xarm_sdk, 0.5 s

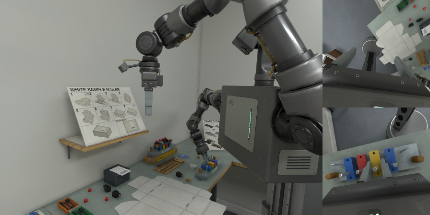R 18 -602 71, -38 32 -87, 64 77 0, 25. L 457 9 522, 0 0 -100, 0 -100 0, 110. Camera 467 640 605, -8 -99 -12, -100 8 3
right.set_servo_cartesian([18.0, -602.4, 70.6, -179.8, -29.7, 140.1])
right.set_gripper_position(196)
left.set_servo_cartesian([457.3, 8.7, 522.0, -179.9, 0.0, 0.1])
left.set_gripper_position(850)

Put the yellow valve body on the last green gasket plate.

right.set_servo_cartesian([18.2, -602.1, 59.2, -179.8, -29.7, 140.1])
right.set_gripper_position(150)
left.set_servo_cartesian([457.3, 8.8, 522.1, -180.0, 0.0, 0.1])
